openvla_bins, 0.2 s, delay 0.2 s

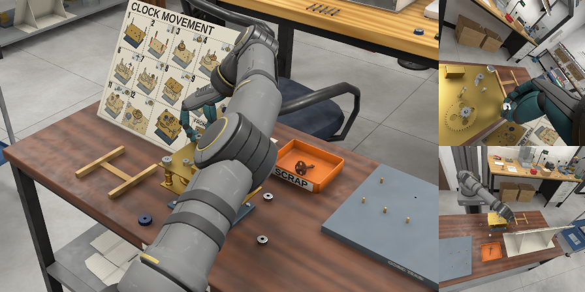R -39 -23 1048, 1 82 57, -98 -9 15, 10, tips 13 28 105, 21 51 106, 5 50 105. Base. Camera 702, -1 -82 -57

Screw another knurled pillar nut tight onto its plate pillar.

128 128 128 128 188 170 0 128 126 129 128 129 129 128 129 129 128 128 128
